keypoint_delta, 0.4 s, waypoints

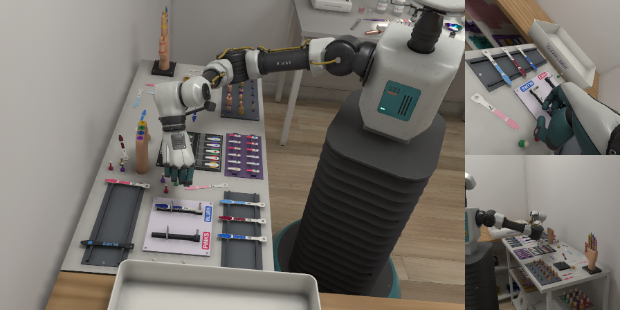R -43 794 863, 0 100 0, 32 0 -95, 5, tips 17 33 106, 18 61 108, 6 44 74, -10 40 66, -21 39 59. Base. Camera 854, 7 63 78, 99 -11 0

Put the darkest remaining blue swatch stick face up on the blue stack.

R501500500501499495498499503t500499501i500500500m500499500r500500500l500500500 B428471528
